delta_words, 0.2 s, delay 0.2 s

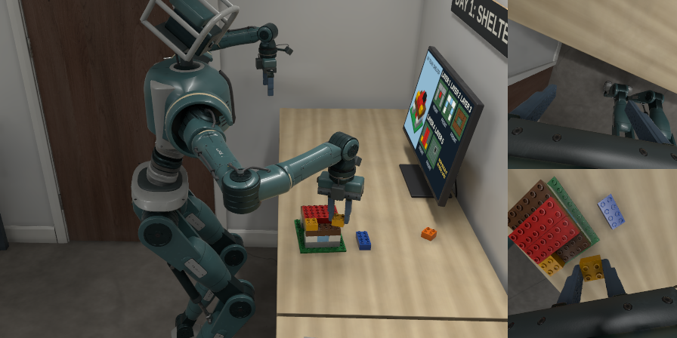R 217 815 1246, 1 100 0, 94 -1 -35, 31. L 47 732 2024, 1 100 0, 13 0 -99, 110. Base. Camera 934, 0 47 88, 100 1 0

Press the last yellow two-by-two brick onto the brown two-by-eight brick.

R left 48 up 11 away 85 ccw 13 close 29 L right 0 B500500500
